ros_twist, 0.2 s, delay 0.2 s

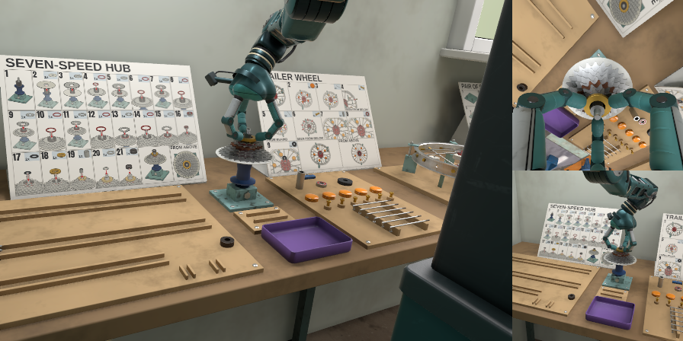R 563 -165 135, 0 -1 -100, 28 -96 1, 35, tips 0 -27 135, 23 13 136, -21 12 136. Base. Camera -198 317 367, 79 -53 -32, -52 -84 11

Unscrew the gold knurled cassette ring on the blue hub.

twist: {linear: {x: -0.001, y: 0.000, z: -0.001}, angular: {x: 0.00, y: 0.00, z: -2.02}}
gripper: {position: 0.044}
thumb: {thumb_x: 0.000, thumb_y: -0.008, thumb_z: 0.001}
index: {index_x: 0.000, index_y: 0.000, index_z: 0.000}
middle: {middle_x: 0.000, middle_y: 0.000, middle_z: 0.000}
cmd_vel: {linear: {x: 0.000, y: 0.000}, angular: {z: 0.00}}
